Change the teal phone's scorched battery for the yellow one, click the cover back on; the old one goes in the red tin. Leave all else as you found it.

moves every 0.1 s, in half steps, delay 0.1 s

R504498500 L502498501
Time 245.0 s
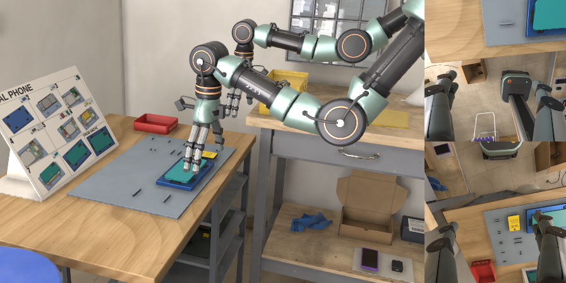C522 R524614609500600500455500410126t500425646i512574647m488574647e602559588 L499614508500600500544500590126t500575645i512426647m488426647e569578476

B502500503
B506499511
B512498523
B518497535
L499500502 B524496545
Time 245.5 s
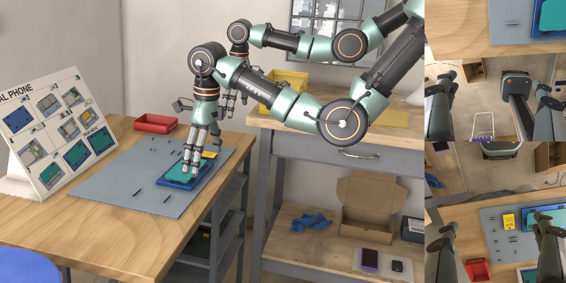C522 R517613603500600500461500408126t500425646i512574647m488574647e594559588 L497613501500600500539500592126t500575645i512426647m488426647e568577474

B529495555
B534495563
L503498499 B537495569
B539495575
B541495578
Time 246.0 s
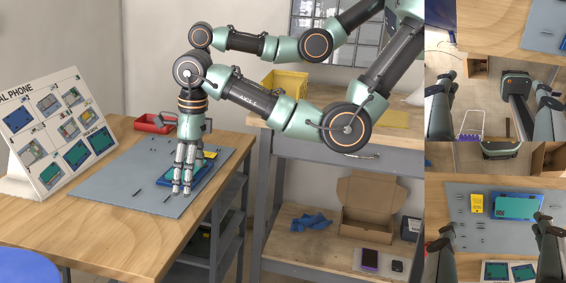C522 R486614579500600500483500401126t500425646i512574647m488574647e565559581 L491614475501600500516500599126t500575645i512426647m488426647e567577464

B543494581
B542494580
R502498501 B541495579
B540495576
B538495572
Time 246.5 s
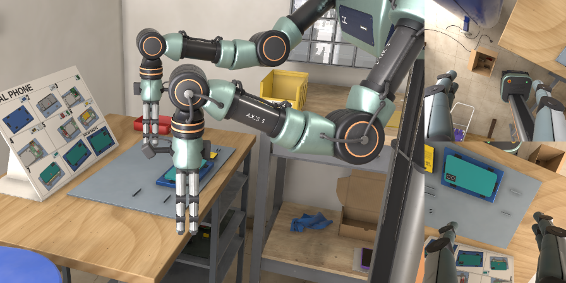C522 R457614539500600500512500401126t500425646i512574647m488574647e533559564 L492613441500600501487499599126t500575645i512426647m488426647e568577453

B534495565
B529496555
B524496546
B518497536
B512498524
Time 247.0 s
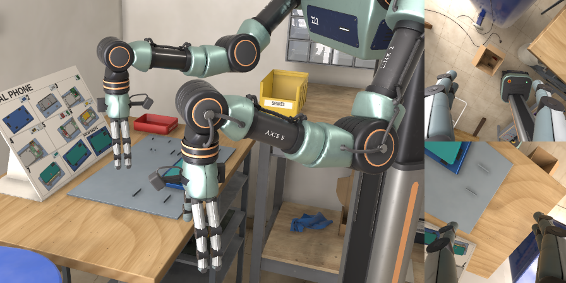C522 R445614508500600501531500405126t500425646i512574647m488574647e515560548 L498614419500600501468499595126t500575645i512426647m488426647e571578445

B506499513
hold
hold
hold
hold
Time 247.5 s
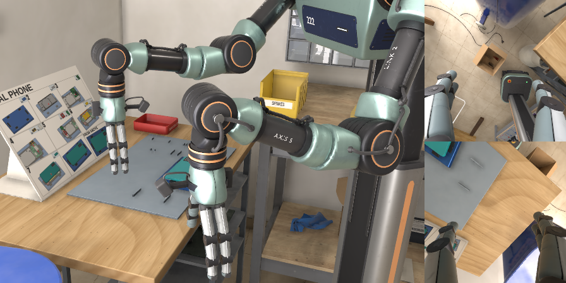C522 R445613505500600500534500406126t500425646i512574647m488574647e513560546 L500613417500600501466499594126t500575645i512426647m488426647e571577444

hold
hold
hold
hold
hold
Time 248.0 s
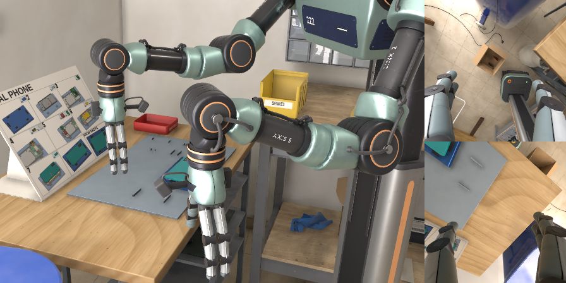C522 R445614505500600500533500406126t500425646i512574647m488574647e513559546 L500614417500600501466499594126t500575645i512426647m488426647e571577444

hold
R501502521500514500500t500505500i500495500m500495500
R501508538500528500500t500512500i500488500m500488500
R506516556500544500500t500511500i500489500m500489500
R512518566498556499500t500510499i500490499m500490499
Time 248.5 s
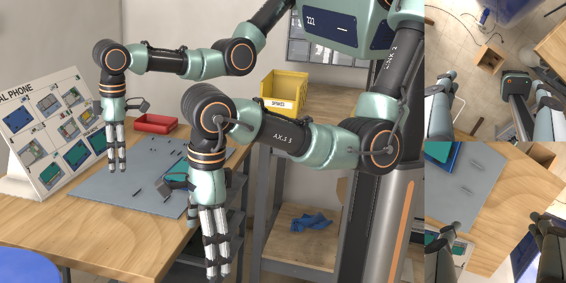C522 R445615511500600500515500401111t500435646i512563647m488563647e515564550 L500614416500600501466499594126t500575645i512426647m488426647e571577444

R519520570498560499500t500507499i500489499m500489499
R526520569500560500500t500506500i500489500m500489500
R533522563500560500500t500506500i500488500m500488500
R538520559500560500500t500506500i500487500m500487500
R540520558500560500500t500508500i500489500m500489500
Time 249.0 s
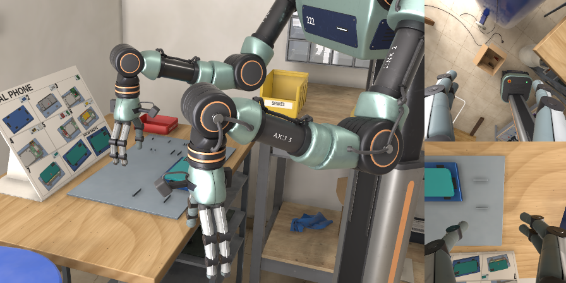C522 R452621528500600499462499408084t500445645i512546647m488546647e524576560 L500613417500600501466499594126t500575645i512426647m488426647e571577444

R543520557500562500500t500508500i500495500m500495500
R547520554500560500500t500509500i500497500m500497500
R548522555500562500500t500509500i500498500m500498500
R548522555500562500500t500501500i500496500m500496500
R548520553500560500500t500511499i500488499m500488499
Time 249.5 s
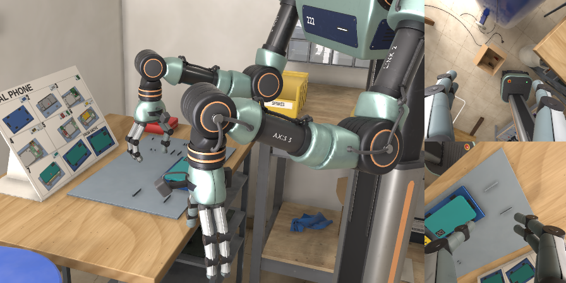C522 R464627542499600499418499443066t500457646i512539647m488539647e538584570 L500613417500600501466499594126t500575645i512426647m488426647e571577444

R548520553500560500500t500503500i500498500m500498500
R548522555500562500500t500515498i500493499m500493499
R546522556500560500500t500498500i500506500m500506500
R545522558500560500500
R541520556500560500500
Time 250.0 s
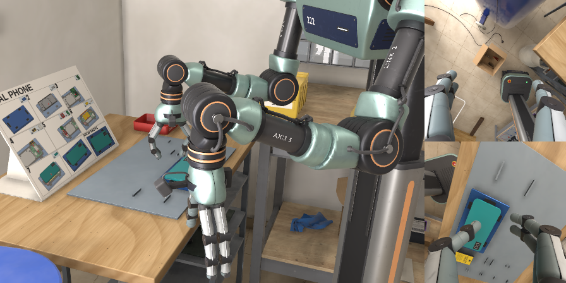C522 R476633557498600500400498494057t500463645i512537646m488537646e551589583 L500613417500600501466499594126t500575645i512426647m488426647e571577444

R538522554501558498500
R532528547501550498500
R524532537500538500500
R514528521500522500500
R505518507
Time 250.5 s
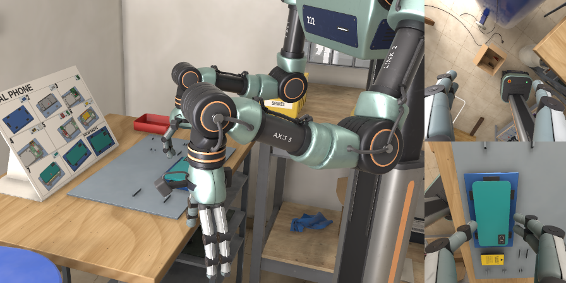C522 R483640567499600501405499533062t500460645i512539646m488539646e558590594 L500613417500600501466500594126t500575645i512426647m488426647e571577444

R502510501
R502506501
hold
hold
hold
hold
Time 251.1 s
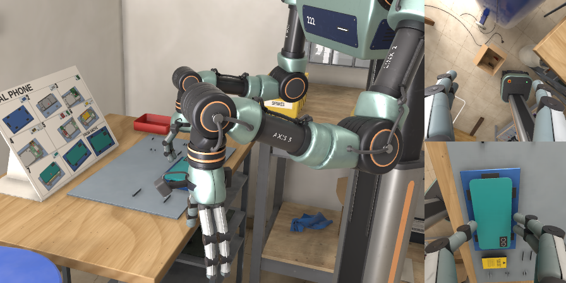C522 R483642567499600501406499533062t500460645i512539646m488539646e558590594 L500613417500600501466500594126t500575645i512426647m488426647e571577445

hold
R502496501
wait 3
R503510504499502502500
R503520504
R503522504
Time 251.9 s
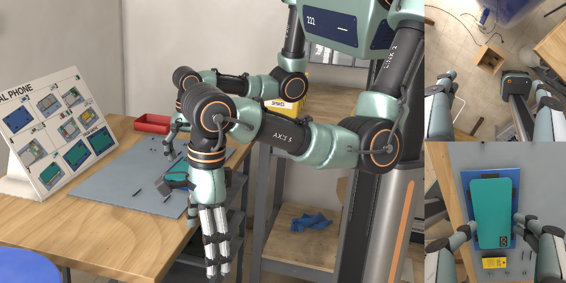C522 R483643567498600500406498533062t500460645i512539646m488539646e559590595 L500613417500600501466500594126t500575645i512426647m488426647e571577445

R501516503
R502510501
hold
R502500501
Rt500504500i500496500m500496500
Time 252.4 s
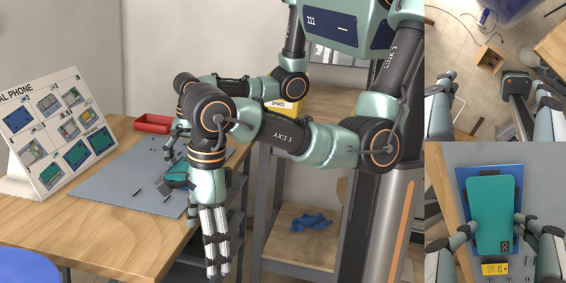C522 R483646568498600500406498534062t500460645i512539646m488539646e559590595 L500613417500600501466500594126t500575645i512426647m488426647e571577445

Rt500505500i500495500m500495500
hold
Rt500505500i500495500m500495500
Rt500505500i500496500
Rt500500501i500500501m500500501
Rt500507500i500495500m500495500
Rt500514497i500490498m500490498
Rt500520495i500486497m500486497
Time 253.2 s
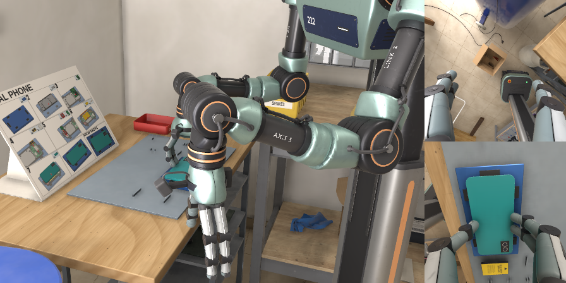C522 R483646568498600500406498533054t500463645i512534647m488534647e559590595 L500613417500600501466499594126t500575645i512426647m488426647e571577445

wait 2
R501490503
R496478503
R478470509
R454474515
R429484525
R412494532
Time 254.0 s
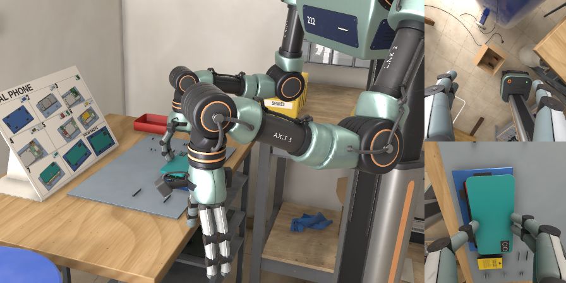C522 R477641570498600500406498533053t500463645i512534647m488534647e550589598 L500613417500600501466499594126t500575645i512426647m488426647e571577445

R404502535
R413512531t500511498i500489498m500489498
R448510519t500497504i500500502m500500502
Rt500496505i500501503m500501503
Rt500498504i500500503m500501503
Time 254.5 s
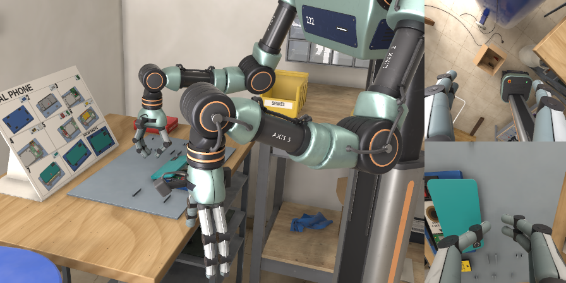C522 R457643577499600500406499534020t500482643i512519645m488519645e534585600 L500614417500600501466500594126t500575645i512426647m488426647e571577445

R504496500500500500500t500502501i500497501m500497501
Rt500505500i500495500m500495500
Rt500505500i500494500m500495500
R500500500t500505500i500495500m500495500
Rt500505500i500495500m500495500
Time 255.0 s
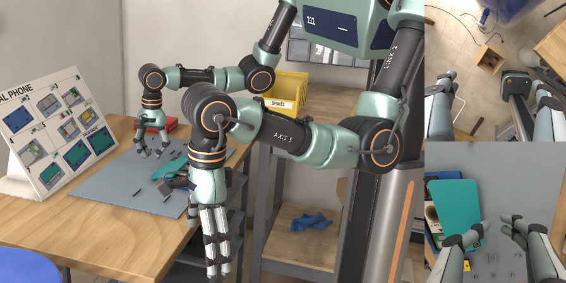C522 R457643576499600500406499534014t500485646i512515647m488516647e534585600 L500613417500600501466500594126t500575645i512426647m488426647e571577444

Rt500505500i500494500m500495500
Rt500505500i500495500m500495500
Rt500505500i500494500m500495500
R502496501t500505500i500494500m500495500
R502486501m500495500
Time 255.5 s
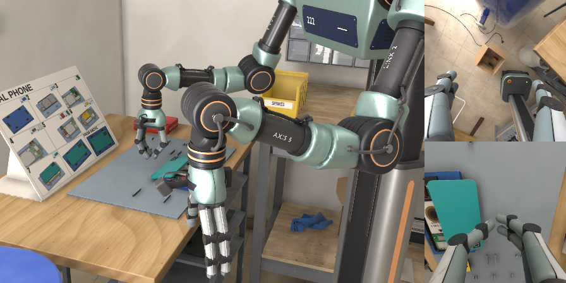C522 R457643576499600500406499534000t500493646i512507647m488508647e534585600 L500613417500600501466500594126t500575645i512426647m488426647e571577445

R504478500t500500499i500500499m500500499
R514482498498500495500t500489501i500511501m500511501
R526488493495500487500t500475501i500526501m500525501
R535494488492500480500t500469500i500526500m500526500
R539498488493502479500t500476499i500524499m500523499
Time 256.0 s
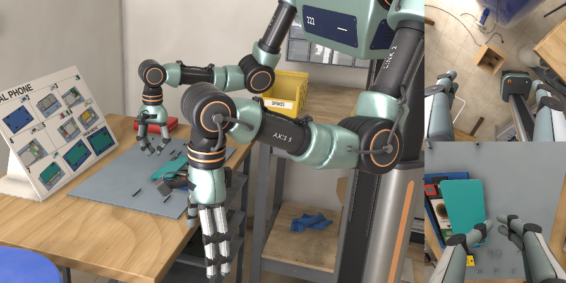C522 R461640575505600498406505533026t500478647i512520648m488521648e534584601 L500613417500600501466500594126t500575645i512426647m488426647e571577445

R541500489493502479500
R539498488493500479500
R534498490494500481500
R524500492495500488500
R513508495496500494500
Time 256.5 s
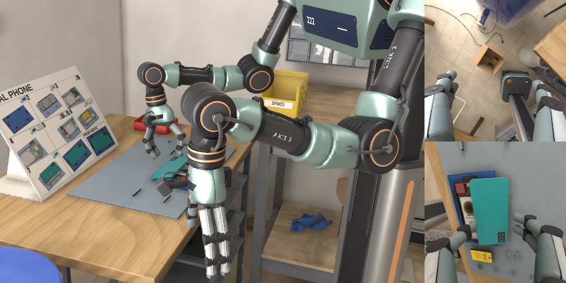C522 R470640572522597492409524533062t500460645i512539647m488539647e534584601 L500613417500600501466500594126t500575645i512426647m488426647e571577445

R507512499
R502510501
hold
R502500501
hold
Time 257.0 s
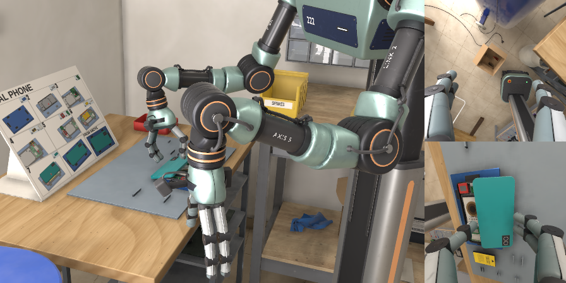C522 R472642572524597491409526533062t500460645i512539647m488539647e534585600 L500613417500600501466500594126t500575645i512426647m488426647e571577445

hold
R498512504
R496526504501502498500
R499526502
R503516499
R504508500
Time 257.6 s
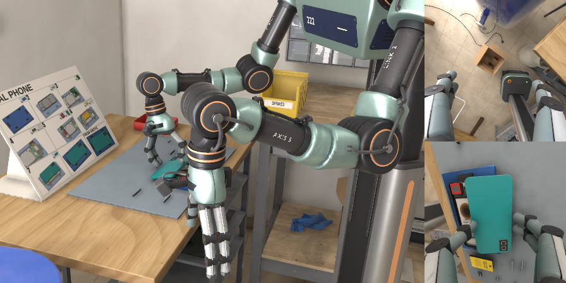C522 R471647572525596491410527534062t500460645i512539647m488539647e533584599 L500614417500600501466500594126t500575645i512426647m488426647e571577445

hold
hold
Rt500504500i500496500m500496500
R502498501t500505500i500495500m500495500
Rt500505500i500495500m500495500
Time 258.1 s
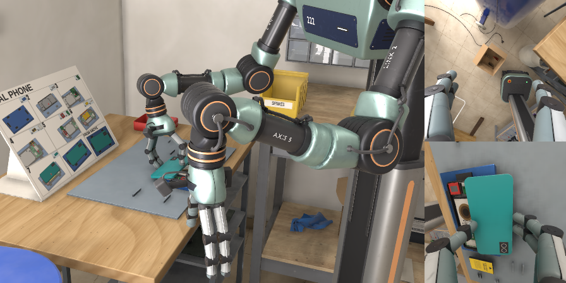C522 R471647572525596491410526534056t500463646i512536647m488536647e533584599 L500613417500600501466500594126t500575645i512426647m488426647e571577445

Rt500505500i500495500m500495500
Rt500505500i500495500m500495500
Rt500505500i500495500m500495500
Rt500505500i500494500m500495500
Rt500505500i500494500m500495500
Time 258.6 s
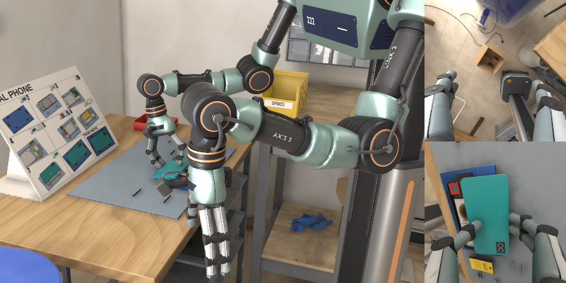C522 R471647572525596491410526534043t500469646i512530647m488530647e533585599 L500613417500600501466500594126t500575645i512426647m488426647e571577445

Rt500505500i500494500m500495500
Rt500505500i500494500m500495500
Rt500505500i500499500m500495500
Rt500505500m500495500
Rt500505500m500499500
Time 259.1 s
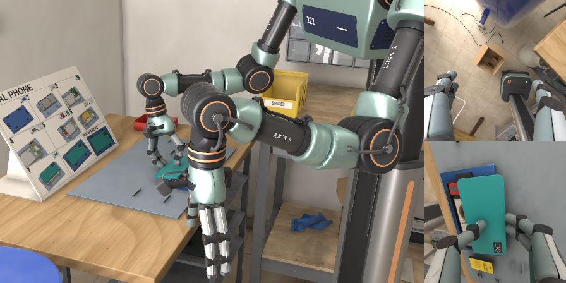C522 R471647572525596491410526534031t500476646i512525647m488524647e533584599 L500613417500600501466500594126t500575645i512426647m488426647e571577445

Rt500505500
Rt500506500
Rt500506500
Rt500506499
Rt500507499
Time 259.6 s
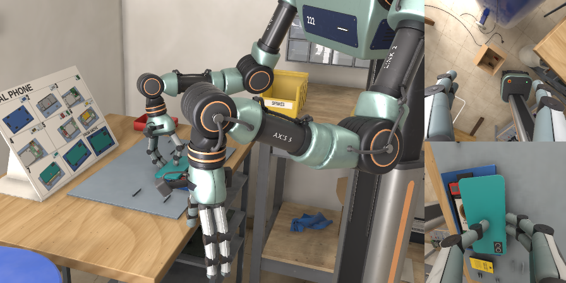C522 R471647572525596491410527534026t500482646i512526647m488525647e533584599 L500613417500600501466500594126t500575645i512426647m488426647e571577445

Rt500506499
Rt500506500
Rt500506500
Rt500506500
Rt500507499
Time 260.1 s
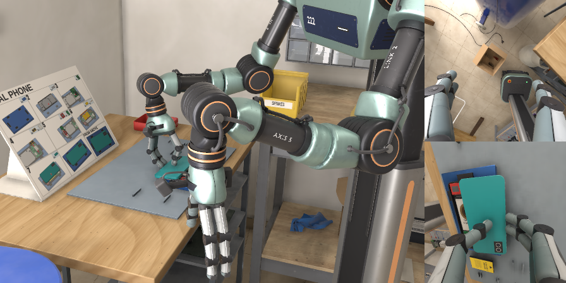C522 R471647572525596491410527534021t500488646i512526647m488525647e533584599 L500613417500600501466500594126t500575645i512426647m488426647e571577445

Rt500507499
Rt500506498i500495499m500495499
Rt500506497i500493498m500494498
Rm500494498
Rt500504498m500495499
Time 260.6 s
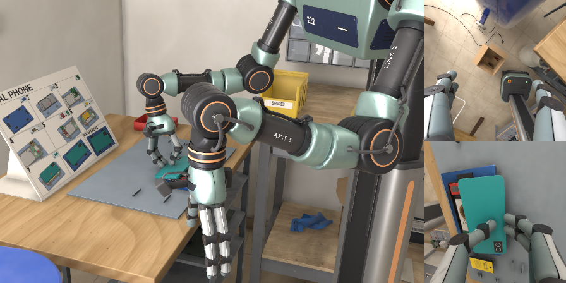C522 R471647572525596491410526534009t500495644i512521646m488521646e533584599 L500614417500600501466500594126t500575645i512426647m488426647e571577445

Rt500503499i500497500
Rt500503499i500497500m500496500
Rt500503499i500496499m500495499
R504498500
R502492501t500492502i500503500m500502500
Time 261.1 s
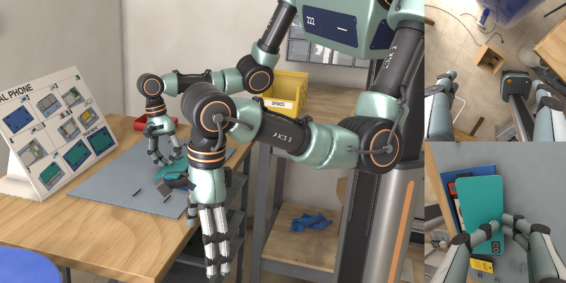C522 R471647572525596491410526534001t500499642i512517645m488517645e533585599 L500613417500600501466500594126t500575645i512426647m488426647e571577445

R502484501t500474504i500514502m500514502
R503484499501500503500t500465503i500521502m500521502
R505490498t500470501i500518501m500519501
R507496499500498504500
R507496499502498505500
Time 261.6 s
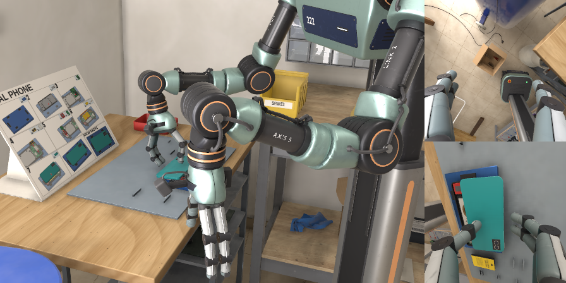C522 R472645572523597492409525534058t500462646i512537647m488537647e535585600 L500613417500600501466500594126t500575645i512426647m488426647e571577445

R507496499502498505500
R505494498502500505500
R505494498
R507496499501500503500
R507496499502498505500
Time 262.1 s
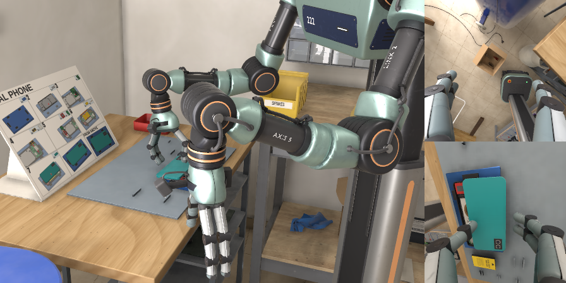C522 R473644571519598493408521533062t500460646i512539647m488539647e538586600 L500613417500600501466500594126t500575645i512426647m488426647e571577444

R507496499502498505500
R507494499502500505500
R507496499
R507496499500500504500
R504496500500498504500
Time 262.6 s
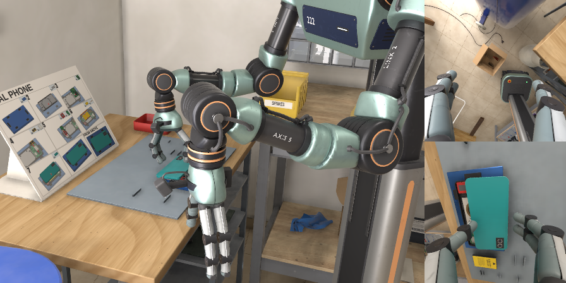C522 R474643571515599494407516533062t500460646i512539647m488539647e541587600 L500613417500600501466500594126t500575645i512426647m488426647e571577445

R504496500
R504496500501500503500
hold
hold
hold
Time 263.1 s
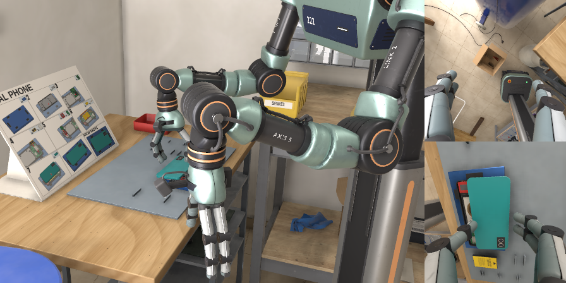C522 R475643571513599495407514533062t500460646i512539647m488539647e542587600 L500613417500600501466500594126t500575645i512426647m488426647e571577445

R508506497504502506500
R515512496505506512500
R515514496
R508514497
R502510501
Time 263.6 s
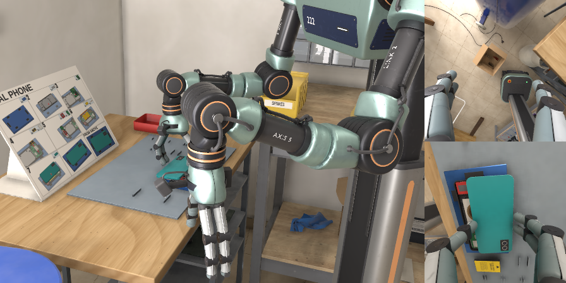C522 R477646570508600497407509536062t500460646i512539647m488539647e547588598 L500613417500600501466499594126t500575645i512426647m488426647e571577445

hold
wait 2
Rt500504500i500496500m500496500
R502502501t500505500i500495500m500495500
Rt500505500i500495500
Rt500505500i500500499m500501500
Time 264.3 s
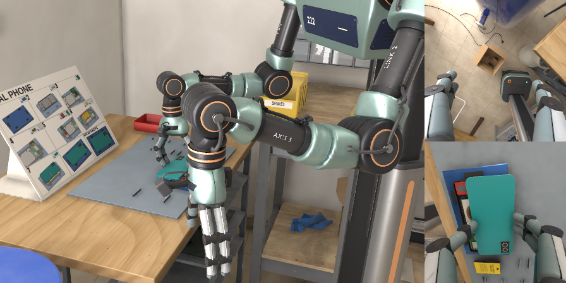C522 R477646570508600497407509536060t500460646i512537647m488537647e547588598 L500613417500600501466499594126t500575645i512426647m488426647e571577445

Rt500505500i500501500
Rt500505500
Rt500505500
Rt500505500
Rt500505500
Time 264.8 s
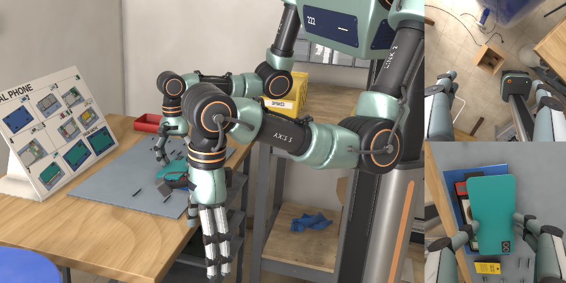C522 R477646570508600497407509536057t500464646i512538647m488539647e547588598 L500613417500600501466499594126t500575645i512426647m488426647e571577445

Rt500505500
Rt500505500
Rt500505500
Rt500506500
Rt500502500
Rt500508498i500494499m500494499
Rt500514496i500489498m500489498
Rt500519495i500486498m500485498
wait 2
R501502503
R501492503
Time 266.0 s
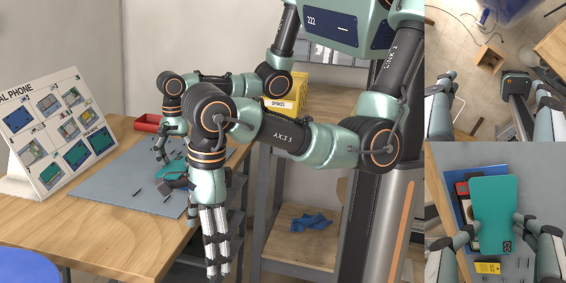C522 R477646570508600497407509535054t500466645i512538647m488538647e547588598 L500613417500600501466499594126t500575645i512426647m488426647e571577445

R498482504501500503500
R477472511502500505500
R451472518503500508500
R420486525504498511500
R407504530505498512500
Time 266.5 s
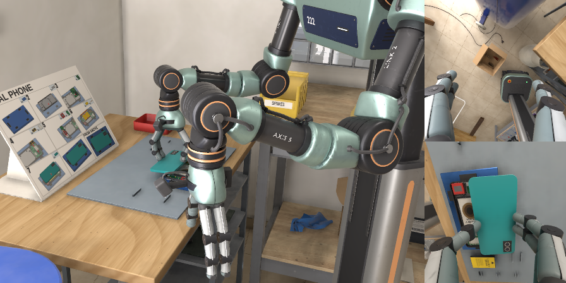C522 R470641572504600498407505535054t500467645i512538647m488538647e540587600 L500613417500600501466500594126t500575645i512426647m488426647e571577444

R425528525505498509500
R459544515501500507500
R486538506500500504500
R498524504
R504512500t500512497i500490498m500490498
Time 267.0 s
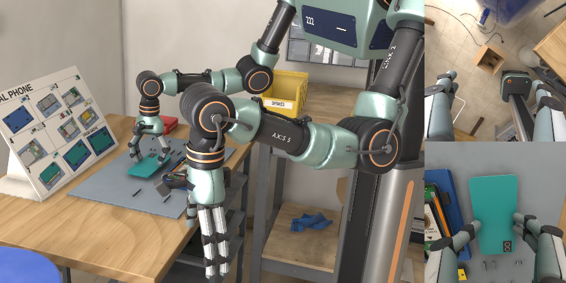C522 R455649577499600501406499534054t500467645i512538647m488538647e533584598 L500613417500600501466500594126t500575645i512426647m488426647e571577445

Rt500500499i500498500m500498500
R502500501t500491500i500503500m500503500
Rt500490500i500504500m500504500
R502500501t500489501i500505500m500505500
Rt500492501i500503500m500503500
